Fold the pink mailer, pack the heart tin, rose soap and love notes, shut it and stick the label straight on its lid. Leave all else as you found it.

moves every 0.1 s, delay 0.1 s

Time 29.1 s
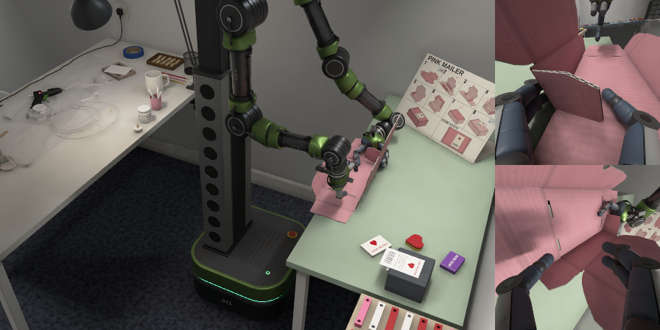C537 R588788613543565562531424558072t500455646i512544647m488544647e498740636 L618805662477522405405517527073t500546645i512455647m488455647e587731725

R516511471499471480500
R522509490508473485500 Li500503500
R524504507514478491500
R513499519514486496500
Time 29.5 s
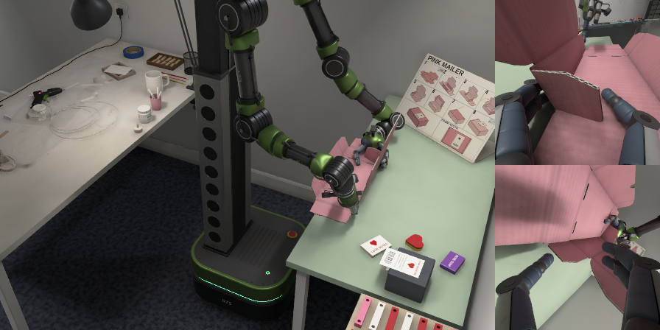C537 R592792600535557574485425564072t500455646i512544647m488544647e507739628 L618805662477522405405517527073t500545645i512455647m488455647e587731725

R494496524
R478496528503499500500
R471497534500502500500
R477497541499504499500
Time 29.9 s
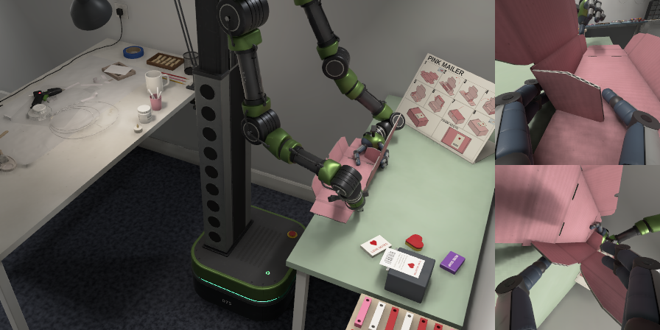C537 R593791607527546584475419553073t500455646i512544647m488544647e509738626 L618805661476522405405517527073t500546645i512456647m488455647e587731725

R490498547499504499500 Lt500512500
R506498547499505498500
R520498543499505498500 Li500501500
R527498534499506497500
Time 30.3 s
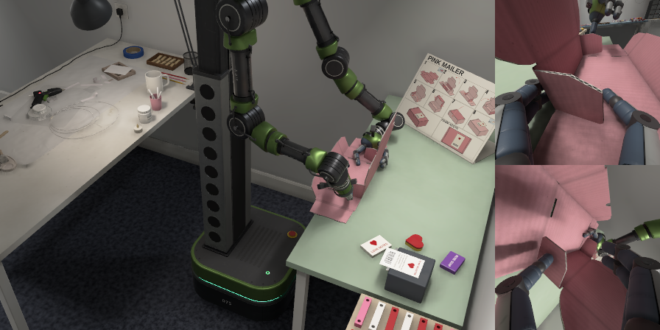C537 R588790621531548582476420555073t500454646i512544647m488544647e498740636 L618805662477522405405517527072t500545646i512457647m488455647e587731725

R527499525498505496500
R520500515499504497500 Li500501499
R511500508 Lt500512499
R505499503500501499500
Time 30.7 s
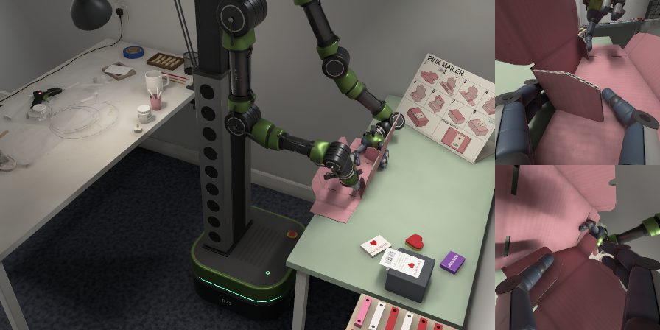C537 R596790630537548580477422558073t500454646i512544647m488544647e496740637 L618805662477522405405517527073t500546646i512456647m488455647e587731725

R501499501
Li500502500
hold
Rt500501499
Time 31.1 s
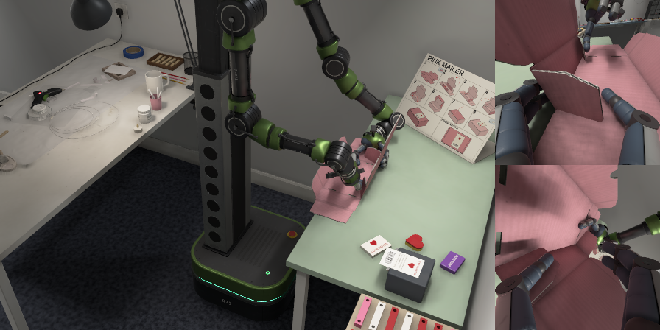C537 R598790632538548579477422558073t500455646i512544647m488544647e497740637 L618805662476522405405517528073t500545646i512455646m488455647e587731725

hold
R500500500
R500501499 Li500503501
Rt500499500
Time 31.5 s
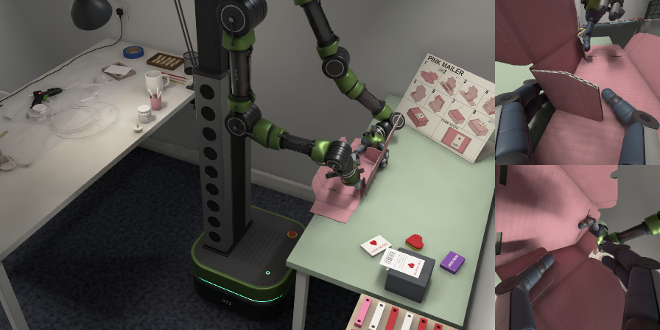C537 R598790632538548579477422558071t500456645i512544647m488544647e497740637 L618805662476522405405517528073t500545646i512455646m488455647e587731725

Rt500499501
R500500500
Rt500499501
Rt500499500
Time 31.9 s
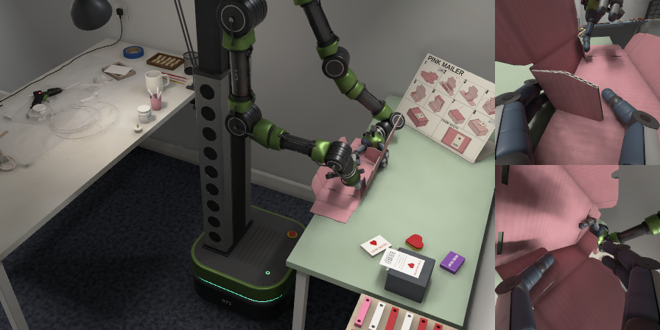C537 R598790631539548579477422558072t500455646i512544647m488544647e497740637 L618805662477522405405517527073t500546646i512455647m488455647e587731725

Li500504500
R497500499t500499500
R489500494501498501500
R479500485502496503500t500498500
R470500472502495503500 Li500504499
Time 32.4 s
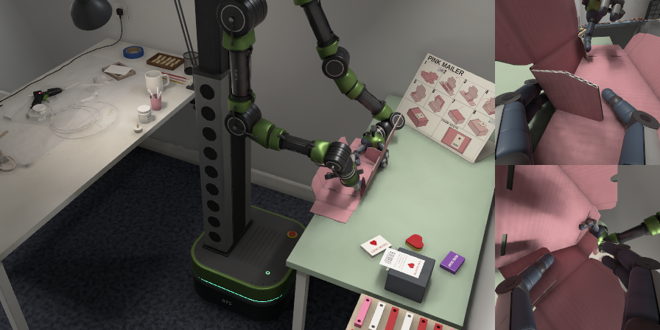C537 R597790631538548579477422558072t500455646i512544647m488544647e496740637 L618805662477522405405517527073t500546646i512455647m488455647e587731725

R469501461502494503500t500499500
R478502454502494503500 Lt500511498
R484502457504498504500t500501500
R478502470507507507500
